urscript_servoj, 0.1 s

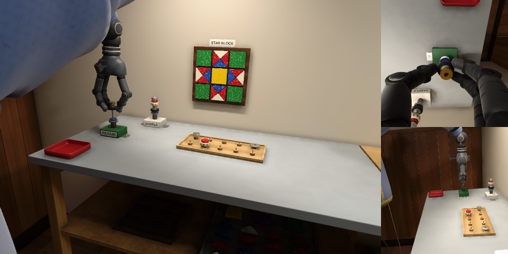R joints 119 -10 -105 90 -68 29 83, 623 330 112, -2 3 -100, -32 95 3, 26, tips 0 -25 176, 15 23 178, -15 24 178. Torso joints 464. Camera 105 -457 331, 74 60 -31, 64 -77 3
servoj([2.0826, -0.1738, -1.8263, 1.5623, -1.1875, 0.5133, 1.4464])
rq_move(211)
set_thumb([0.000, -0.025, 0.176])
set_index([0.015, 0.023, 0.178])
set_middle([-0.015, 0.024, 0.178])
set_torso([0.464])

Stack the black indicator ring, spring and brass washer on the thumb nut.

servoj([2.1187, -0.1704, -1.8099, 1.5452, -1.2082, 0.5563, 1.4290])
rq_move(236)
set_thumb([0.000, -0.019, 0.174])
set_index([0.015, 0.018, 0.176])
set_middle([-0.015, 0.018, 0.176])
